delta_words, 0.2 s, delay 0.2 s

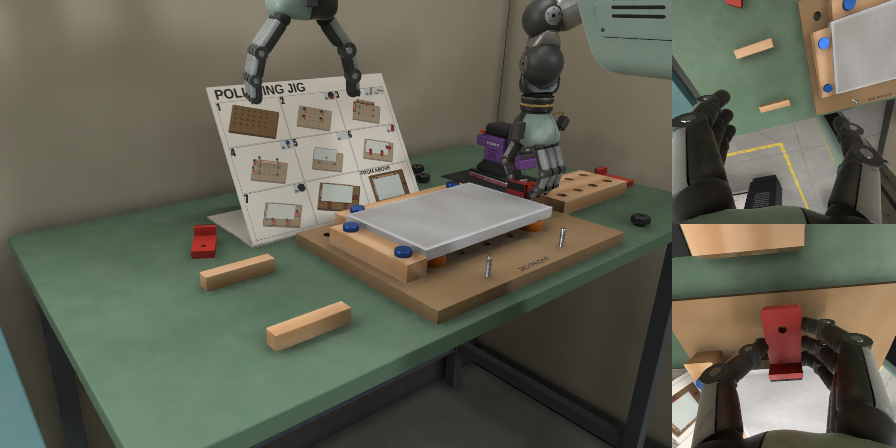R 379 331 1078, 1 100 -1, 60 -1 -80, 34, tips 0 -27 144, 23 25 146, 0 25 146, -23 25 146. L -43 102 778, 1 100 0, 96 0 28, 119, tips 0 69 145, 23 -68 147, 0 -68 147, -23 -68 147. Base. Camera 405, 0 36 93, 100 0 0

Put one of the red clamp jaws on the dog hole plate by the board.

R down 11 tipright 1 close 14t500521493i500488497m500486496r500488497 L right 0 tipaway 0 open 1t500500500i500500500m500500500r500500500 B500500500
